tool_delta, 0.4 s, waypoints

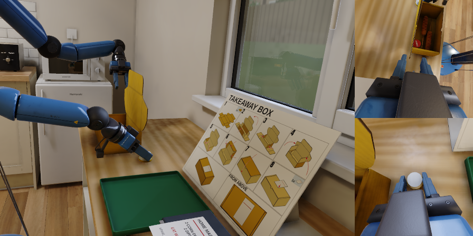R -89 392 941, 65 65 41, 53 0 -85, 44. L -244 220 1327, 23 77 -60, -93 -2 -38, 39. Base. Camera 417, 2 26 97, 100 -7 0

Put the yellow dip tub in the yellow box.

R500513472497473505496 L500500500501500499500 B500500500
